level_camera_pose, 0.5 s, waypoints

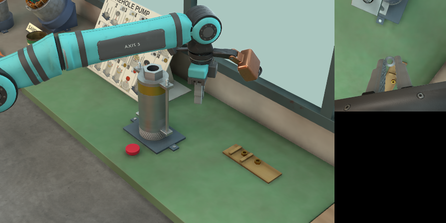R 91 792 1217, 0 100 0, 25 0 97, 18. Camera 1779, 0 57 82, 100 0 0
R523698554500600500525500597018

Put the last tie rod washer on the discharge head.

R501680560500600500525500597012
